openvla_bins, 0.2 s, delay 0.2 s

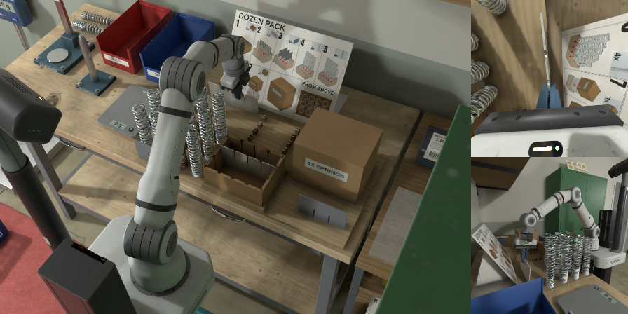R 9 -213 1759, 11 55 83, 48 -76 44, 2. Base. Camera 1300, -5 -64 -77

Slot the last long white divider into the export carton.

128 110 105 128 128 128 0 128 128 128
